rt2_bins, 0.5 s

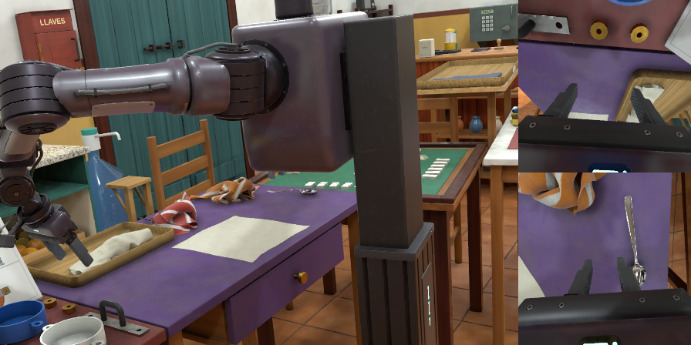R 405 -552 884, 0 1 -100, -26 -96 -1, 36. L 518 205 906, -6 -46 -88, 99 -15 1, 80. Base. Camera -419 1076 1341, 46 -85 -24, -89 -45 -11

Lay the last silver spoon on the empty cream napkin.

0 120 83 107 128 128 157 186 128 128 128 128 128 128 71 128 128 128
